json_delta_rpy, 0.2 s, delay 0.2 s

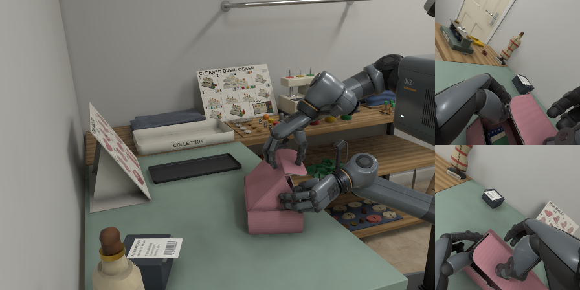R 573 64 180, 3 -1 -100, 100 -5 3, 52, tips 17 13 123, 27 81 124, 6 81 124, -13 40 67. L 597 125 108, 84 -48 -27, -47 -88 11, 1, tips 16 -38 123, 24 -55 125, 6 -56 125, -13 -42 59. Base. Camera 918 987 581, -16 -93 -33, -98 19 -5

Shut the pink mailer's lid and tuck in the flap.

{"right": {"position": {"x": -4.4, "y": -3.5, "z": -2.2}, "rotation": {"roll": 0.0, "pitch": 0.2, "yaw": -4.3}}, "left": {"position": {"x": -1.2, "y": 0.7, "z": 0.3}, "thumb": {"thumb_x": -0.3, "thumb_y": 5.2, "thumb_z": 1.2}, "index": {"index_x": 0.0, "index_y": -1.8, "index_z": 0.5}, "middle": {"middle_x": 0.0, "middle_y": -2.5, "middle_z": 1.3}}}
